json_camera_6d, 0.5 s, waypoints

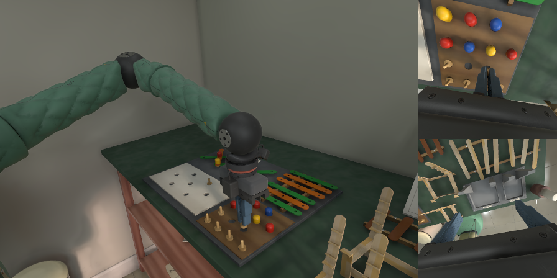R 359 80 186, 8 94 34, 55 24 -80, 110. L 82 183 594, 9 94 34, 55 24 -80, 4. Base. Camera 422, -9 -94 -34
{"right": {"position": [0.359, 0.080, 0.186], "rotation": [0.834, -0.250, 0.491, 0.545, 0.241, -0.803], "gripper": 0.110}, "left": {"position": [0.082, 0.183, 0.594], "rotation": [0.834, -0.253, 0.491, 0.545, 0.238, -0.804], "gripper": 0.004}, "base": [0.000, 0.000, 0.000]}

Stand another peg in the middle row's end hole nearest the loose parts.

{"right": {"position": [0.358, 0.079, 0.186], "rotation": [0.834, -0.251, 0.491, 0.545, 0.241, -0.803], "gripper": 0.110}, "left": {"position": [0.044, 0.134, 0.642], "rotation": [0.833, -0.253, 0.491, 0.546, 0.238, -0.803], "gripper": 0.000}, "base": [0.000, 0.000, 0.000]}
